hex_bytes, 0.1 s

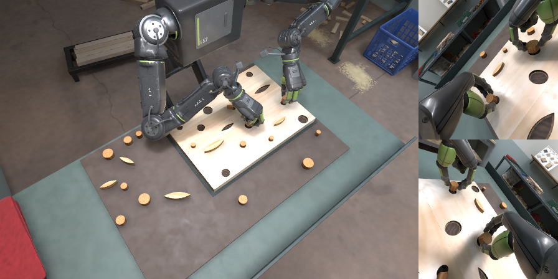R 156 866 602, 4 100 -2, 91 -4 -41, 23, tips 15 29 124, 23 67 125, 6 67 125, -10 43 56, -21 41 51. L 306 867 712, 1 100 -3, -28 3 96, 17, tips 15 -32 124, 23 -64 125, 6 -63 125, -10 -43 57, -22 -42 52. Base. Camera 937, 0 86 51, 100 0 0

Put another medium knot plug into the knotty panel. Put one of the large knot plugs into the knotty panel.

7FC7FC800800800800EB08008008008008008008007F27F98008008008008008008097FE800800800800FC8800800800800800800800800800800800800800800800800800800
